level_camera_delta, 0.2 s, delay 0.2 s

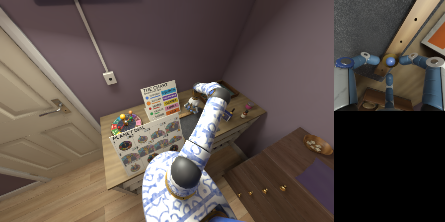R 225 754 660, -1 100 0, -41 -1 91, 47, tips 0 -32 132, 27 16 132, -27 16 132. Base. Camera 809, 0 76 65, 100 0 0

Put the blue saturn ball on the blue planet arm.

R498508501500500500501t500500500i500500500m500500500
